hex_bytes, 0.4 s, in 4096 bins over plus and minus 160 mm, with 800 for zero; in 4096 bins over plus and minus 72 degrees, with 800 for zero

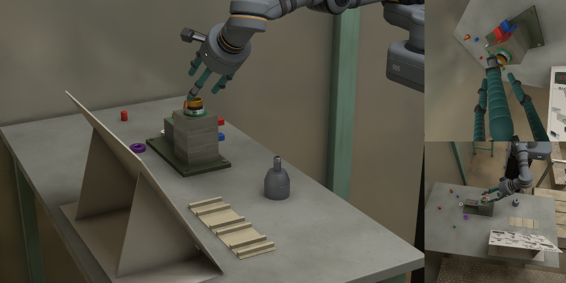R -40 511 1619, -36 69 63, 42 72 -55, 65. Camera 719, -1 38 93, 100 2 0

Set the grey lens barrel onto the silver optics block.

82E8C46F178F7EB63C7DC
